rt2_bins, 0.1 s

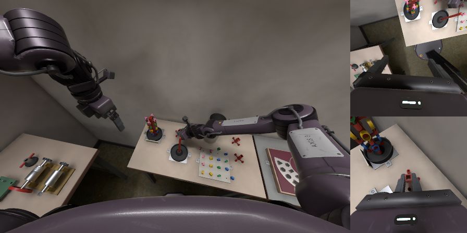R 550 -37 63, 46 47 -75, 72 -70 0, 17. L 394 241 404, 0 0 -100, -50 -87 0, 110. Base. Camera 132 0 757, 62 -1 -78, -2 -100 0

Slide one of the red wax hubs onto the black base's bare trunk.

0 119 122 144 126 129 137 222 128 128 128 128 128 128 0 128 128 128
